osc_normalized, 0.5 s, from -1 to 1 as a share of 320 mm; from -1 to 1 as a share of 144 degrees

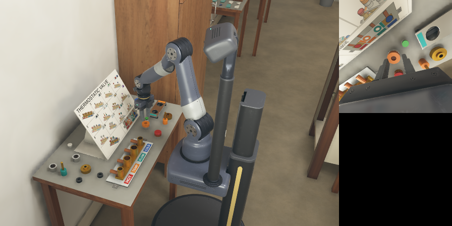R 389 -137 66, -5 2 -100, -32 -95 0, 37. Base. Camera -205 1280 1218, 25 -77 -59, -95 -32 3

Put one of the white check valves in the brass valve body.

[0.027, -0.121, -0.056, -0.006, -0.016, -0.118, 0.32, 0.000, 0.000, 0.000]
